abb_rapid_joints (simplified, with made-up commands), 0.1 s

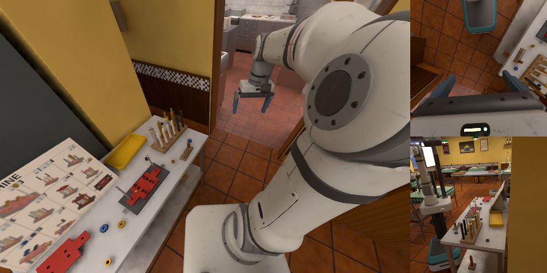R joints 8 -1 108 0 73 -8, 450 -53 372, 0 0 -100, 0 100 0, 110. Torso joints 532. Base. Camera 2 147 721, 66 -3 -75, -4 -100 0
MoveAbsJ [7.7,-1.5,107.8,-0.1,73.5,-7.7], v10, fine, tool0;
g_MoveTo 110.0;
Set_torso [532.2];
Set_base [0.0,0.0,0.0];

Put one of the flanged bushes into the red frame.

MoveAbsJ [7.6,-1.4,107.8,-0.1,73.5,-7.6], v30, fine, tool0;
Set_base [2.9,-0.2,0.7];
